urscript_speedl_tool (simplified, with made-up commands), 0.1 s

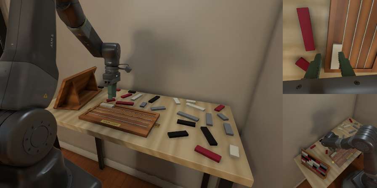R -151 280 678, -5 99 -12, -22 -12 -97, 35. Base. Camera 342, 0 37 93, 100 0 0

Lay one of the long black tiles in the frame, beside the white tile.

speedl(in_tool([0.220, -0.104, -0.030, 0.12, 0.06, -1.12]), a=5)
rq_move(174)
set_base([0.000, 0.000, 0.00])
